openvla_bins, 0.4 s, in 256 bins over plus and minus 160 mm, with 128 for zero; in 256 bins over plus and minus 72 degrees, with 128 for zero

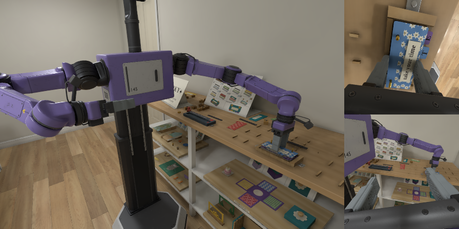R -161 -34 616, 72 -21 66, 68 0 -73, 94. L 486 144 866, -2 94 33, -84 17 -52, 49. Base. Camera 505, -5 -93 -35

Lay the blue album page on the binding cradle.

128 128 128 128 128 128 255 128 132 129 128 128 128 121 128 128 128
